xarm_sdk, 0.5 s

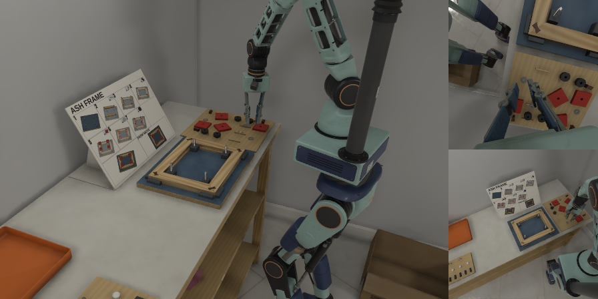R 375 -13 99, 0 0 -100, 71 70 0, 26. Base. Camera -371 1191 772, 51 -70 -50, -80 -61 4
arm.set_servo_cartesian([375.2, -13.2, 98.7, 179.9, -0.2, 134.7])
arm.set_gripper_position(160)
base.move(0.0, 0.0, 0.0)

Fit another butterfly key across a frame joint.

arm.set_servo_cartesian([407.4, -131.4, 97.9, 179.8, 0.4, 120.8])
base.move(-0.2, 0.1, 0.0)
